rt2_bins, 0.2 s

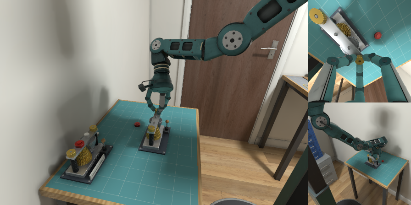R 515 -115 104, 6 -2 -100, 36 -93 4, 18, tips 0 -17 152, 15 9 152, -14 8 152. Base. Camera 419 497 461, 16 -87 -47, -98 -20 3

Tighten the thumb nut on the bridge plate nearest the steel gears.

0 128 129 128 133 128 49 250 128 128 128 128 128 128 128 128 128 128 128 128
